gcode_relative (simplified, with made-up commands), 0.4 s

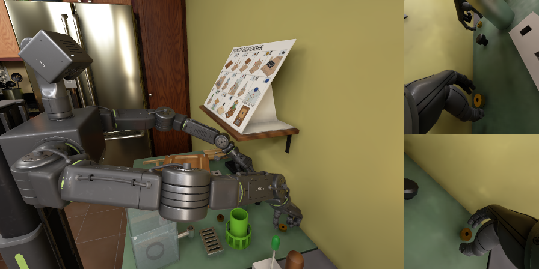R 691 -248 26, -9 0 -100, 100 0 -9, 41, tips 12 12 104, 20 66 105, 6 66 105, -8 34 56, -18 33 50. L 718 60 27, 32 11 -94, -50 87 -7, 41, tips 13 -12 105, 20 -67 106, 5 -65 106, -8 -34 55, -18 -33 50. Base. Camera 297 -662 549, 26 90 -36, 96 -29 -2

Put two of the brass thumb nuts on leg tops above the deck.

T1 G91 G1 X0.3 Y0.1 Z-2.4 A0.0 B0.0 C0.0 S28.5
T1 M100 (thumb) 0.1 4.1 0.1
T1 M100 (index) 0.0 -5.6 0.0
T1 M100 (middle) 0.0 -5.7 0.0
T2 G91 G1 X0.6 Y0.4 Z-3.0 A0.0 B0.0 C0.0 S27.4
T2 M100 (thumb) 0.1 -4.2 0.0
T2 M100 (index) 0.0 7.5 0.0
T2 M100 (middle) 0.0 6.9 0.0
